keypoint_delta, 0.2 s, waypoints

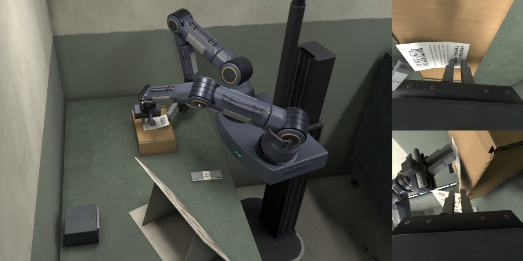R -68 1206 1592, -45 20 -87, 21 97 11, 12. L -171 1216 1558, -10 90 41, -97 -1 -23, 13. Base. Camera 1307, 3 63 78, 100 -4 0

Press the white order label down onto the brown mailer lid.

R518484501499528505500527512 L500502500497501498505500500 B500500500
